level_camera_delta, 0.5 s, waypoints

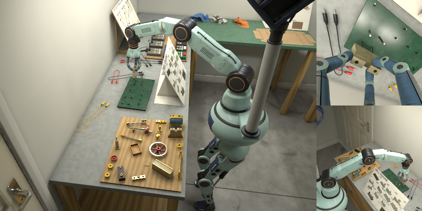R -133 852 1382, 0 100 -2, -12 -2 -99, 34, tips 0 -43 146, 13 10 147, -13 9 147. Base. Camera 1853, 2 65 76, 100 -3 0

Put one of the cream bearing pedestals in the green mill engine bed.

R500512500500500500485t500504499i484496492m515498493 B500500500
